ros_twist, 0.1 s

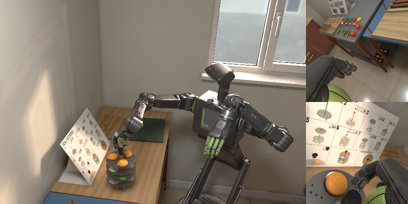R 587 -294 228, 0 0 -100, -13 -99 0, 43, tips 15 17 124, 24 75 125, 6 75 126, -10 41 65, -21 39 59. L 502 204 422, 0 0 -100, -100 0 0, 96, tips 15 12 123, 21 -106 124, 4 -106 125, -13 -107 122, -28 -104 102. Base. Camera 1535 669 1194, -70 -55 -45, -63 78 3

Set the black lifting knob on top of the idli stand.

right_twist: {linear: {x: 0.004, y: 0.003, z: 0.006}, angular: {x: 0.00, y: 0.01, z: 0.09}}
right_gripper: {position: 0.039}
right_thumb: {thumb_x: 0.000, thumb_y: 0.000, thumb_z: 0.000}
right_index: {index_x: 0.000, index_y: 0.000, index_z: 0.000}
right_middle: {middle_x: 0.000, middle_y: 0.010, middle_z: -0.005}
right_ring: {ring_x: 0.000, ring_y: 0.000, ring_z: 0.000}
right_little: {little_x: 0.000, little_y: 0.000, little_z: 0.000}
left_twist: {linear: {x: 0.000, y: 0.000, z: 0.000}, angular: {x: 0.00, y: 0.00, z: 0.00}}
left_gripper: {position: 0.096}
left_thumb: {thumb_x: 0.000, thumb_y: 0.000, thumb_z: 0.000}
left_index: {index_x: 0.000, index_y: 0.000, index_z: 0.000}
left_middle: {middle_x: 0.000, middle_y: 0.000, middle_z: 0.000}
left_ring: {ring_x: 0.000, ring_y: 0.000, ring_z: 0.000}
left_little: {little_x: 0.000, little_y: 0.000, little_z: 0.000}
cmd_vel: {linear: {x: 0.000, y: 0.000}, angular: {z: 0.00}}
